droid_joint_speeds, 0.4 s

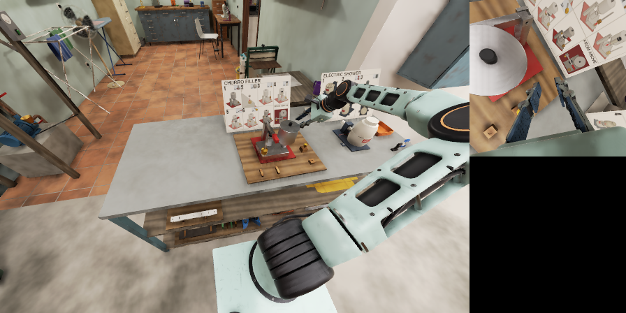R joints -99 -57 -115 86 -34 41 85, 594 -338 157, 54 13 -83, 82 -27 50, 35. Torso joints 343. Base. Camera -4 120 656, 64 -12 -75, -19 -98 0

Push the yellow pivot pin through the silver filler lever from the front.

[0.64, -0.22, 0.01, 0.48, 0.53, -0.58, 0.59, 0.69, 0.000, 0.000, 0.000, 0.000]
